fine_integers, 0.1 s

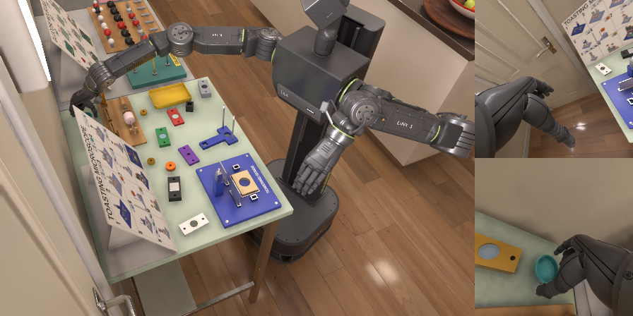R 659 -546 30, 0 1 -100, 71 -70 -1, 45, tips 13 0 104, 13 79 105, 5 37 63, -8 33 55, -18 33 50. L 470 279 297, 0 0 -100, -100 4 0, 81, tips 13 10 103, 18 -89 104, 3 -90 105, -11 -90 102, -24 -88 86. Base. Camera 1048 530 1046, -49 -42 -76, -70 71 6
65897,-54557,3016,-28911,-12088,-64,4461,1272,37,10441,1254,7852,10546,509,3663,6291,-829,3326,5533,-1807,3256,4963,47022,27938,29671,21779,-22633,-35,8060,1264,1033,10330,1774,-8903,10425,333,-8953,10525,-1054,-9010,10210,-2366,-8788,8574,0,0,0

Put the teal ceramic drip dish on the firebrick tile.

65890,-54491,2030,-28922,-12114,-30,4475,1263,13,10438,1257,7868,10545,509,3732,6243,-835,3373,5608,-1792,3254,4963,47016,27945,29668,21779,-22633,-30,8060,1263,1033,10330,1774,-8903,10426,333,-8953,10525,-1054,-9010,10210,-2365,-8788,8574,9,-8,2
